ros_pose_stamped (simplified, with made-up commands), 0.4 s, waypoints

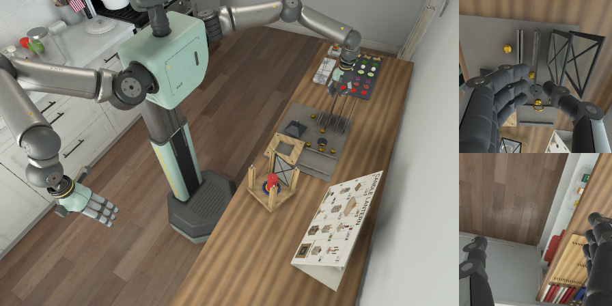R 200 -597 421, 1 0 -100, 91 41 1, 126, tips 0 -75 145, 23 74 147, 0 74 147, -23 74 147. L 599 540 228, 0 0 -100, 100 10 0, 18, tips 0 19 145, 23 -17 146, 0 -17 147, -23 -17 147. Base. Camera 800 -636 1188, -38 47 -80, 83 56 -6
right_pose: {position: {x: 0.2001, y: -0.5967, z: 0.4213}, orientation: {x: 0.544, y: 0.839, z: 0.003, w: 0.002}}
right_gripper: {position: 0.1261}
right_thumb: {thumb_x: 0.0000, thumb_y: -0.0753, thumb_z: 0.1451}
right_index: {index_x: 0.0230, index_y: 0.0737, index_z: 0.1467}
right_middle: {middle_x: 0.0000, middle_y: 0.0737, middle_z: 0.1467}
right_ring: {ring_x: -0.0230, ring_y: 0.0737, ring_z: 0.1467}
left_pose: {position: {x: 0.5989, y: 0.5403, z: 0.2283}, orientation: {x: -0.671, y: -0.741, z: -0.003, w: 0.001}}
left_gripper: {position: 0.0183}
left_thumb: {thumb_x: 0.0000, thumb_y: 0.0190, thumb_z: 0.1446}
left_index: {index_x: 0.0230, index_y: -0.0169, index_z: 0.1464}
left_middle: {middle_x: 0.0000, middle_y: -0.0170, middle_z: 0.1466}
left_ring: {ring_x: -0.0230, ring_y: -0.0169, ring_z: 0.1466}
base: {forward: 0.0000, left: 0.0000, turn_left: 0.000}

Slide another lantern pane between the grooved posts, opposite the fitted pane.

right_pose: {position: {x: 0.2014, y: -0.5910, z: 0.4241}, orientation: {x: 0.544, y: 0.839, z: 0.002, w: 0.003}}
right_middle: {middle_x: 0.0000, middle_y: 0.0736, middle_z: 0.1468}
right_ring: {ring_x: -0.0230, ring_y: 0.0736, ring_z: 0.1468}
left_pose: {position: {x: 0.6000, y: 0.5455, z: 0.2248}, orientation: {x: -0.671, y: -0.742, z: 0.000, w: 0.000}}
left_gripper: {position: 0.0181}
left_thumb: {thumb_x: 0.0000, thumb_y: 0.0191, thumb_z: 0.1446}
left_index: {index_x: 0.0230, index_y: -0.0171, index_z: 0.1464}
left_middle: {middle_x: 0.0000, middle_y: -0.0171, middle_z: 0.1465}
left_ring: {ring_x: -0.0230, ring_y: -0.0170, ring_z: 0.1466}
base: {forward: -0.0001, left: 0.0161, turn_left: 0.002}
